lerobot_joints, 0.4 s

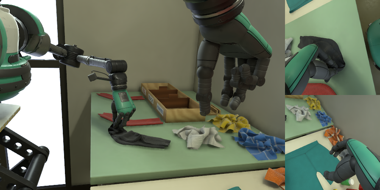R joints -4 103 23 101 112 -61 -12, 504 -380 278, -1 1 -100, 89 45 0, 49, tips 15 15 125, 23 79 126, 6 79 126, -10 40 66, -22 39 59. L joints 67 54 -72 119 71 -74 -4, 402 128 35, -15 31 -94, -38 86 34, 0, tips 12 -37 126, 20 -48 125, 7 -51 125, -10 -43 56, -22 -42 51. Torso joints 219. Base. Camera 312 -685 377, 22 94 -26, 98 -21 4
{"right_j1.pos": -3.6, "right_j2.pos": 103.3, "right_j3.pos": 22.7, "right_j4.pos": 101.0, "right_j5.pos": 112.3, "right_j6.pos": -60.9, "right_j7.pos": -12.0, "right_grip.pos": 51, "right_thumb_x.pos": 15.1, "right_thumb_y.pos": 14.8, "right_thumb_z.pos": 124.7, "right_index_x.pos": 23.3, "right_index_y.pos": 78.9, "right_index_z.pos": 125.5, "right_middle_x.pos": 6.2, "right_middle_y.pos": 79.3, "right_middle_z.pos": 125.5, "right_ring_x.pos": -10.1, "right_ring_y.pos": 40.4, "right_ring_z.pos": 65.8, "right_little_x.pos": -21.7, "right_little_y.pos": 38.9, "right_little_z.pos": 59.4, "left_j1.pos": 66.5, "left_j2.pos": 53.6, "left_j3.pos": -72.3, "left_j4.pos": 118.6, "left_j5.pos": 70.9, "left_j6.pos": -74.1, "left_j7.pos": -4.0, "left_grip.pos": 0, "left_thumb_x.pos": 12.4, "left_thumb_y.pos": -36.8, "left_thumb_z.pos": 125.7, "left_index_x.pos": 20.0, "left_index_y.pos": -48.3, "left_index_z.pos": 124.8, "left_middle_x.pos": 6.7, "left_middle_y.pos": -50.5, "left_middle_z.pos": 124.9, "left_ring_x.pos": -10.2, "left_ring_y.pos": -42.7, "left_ring_z.pos": 55.9, "left_little_x.pos": -22.1, "left_little_y.pos": -42.1, "left_little_z.pos": 50.6, "t1.pos": 219.5, "forward.pos": 0.0, "left.pos": 0.0, "turn_left.pos": 0.0}

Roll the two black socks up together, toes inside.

{"right_j1.pos": -3.7, "right_j2.pos": 103.2, "right_j3.pos": 22.7, "right_j4.pos": 101.0, "right_j5.pos": 112.4, "right_j6.pos": -60.9, "right_j7.pos": -12.0, "right_grip.pos": 51, "right_thumb_x.pos": 15.3, "right_thumb_y.pos": 14.5, "right_thumb_z.pos": 124.7, "right_index_x.pos": 23.3, "right_index_y.pos": 78.9, "right_index_z.pos": 125.5, "right_middle_x.pos": 6.2, "right_middle_y.pos": 78.9, "right_middle_z.pos": 125.5, "right_ring_x.pos": -10.2, "right_ring_y.pos": 40.5, "right_ring_z.pos": 65.5, "right_little_x.pos": -21.3, "right_little_y.pos": 38.3, "right_little_z.pos": 58.7, "left_j1.pos": 72.5, "left_j2.pos": 40.3, "left_j3.pos": -76.6, "left_j4.pos": 109.4, "left_j5.pos": 70.0, "left_j6.pos": -90.5, "left_j7.pos": 0.9, "left_grip.pos": 0, "left_thumb_x.pos": 19.1, "left_thumb_y.pos": -72.6, "left_thumb_z.pos": 109.8, "left_index_x.pos": 19.2, "left_index_y.pos": -35.4, "left_index_z.pos": 119.4, "left_middle_x.pos": 4.7, "left_middle_y.pos": -36.9, "left_middle_z.pos": 117.5, "left_ring_x.pos": -10.6, "left_ring_y.pos": -42.2, "left_ring_z.pos": 56.5, "left_little_x.pos": -21.4, "left_little_y.pos": -41.3, "left_little_z.pos": 51.3, "t1.pos": 219.5, "forward.pos": 0.1, "left.pos": 0.0, "turn_left.pos": 0.0}
